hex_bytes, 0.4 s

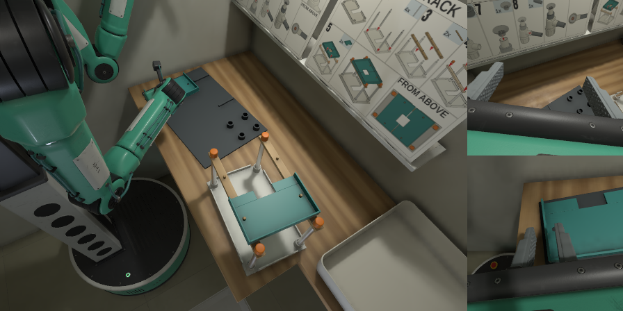R -265 733 760, -48 63 61, 78 0 62, 27. L -63 377 869, 88 48 3, 0 6 -100, 110. Base. Camera 1610, 5 83 55, 100 -6 0

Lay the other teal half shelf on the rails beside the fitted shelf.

7727EA900800800800C24800800800800800800000800800800
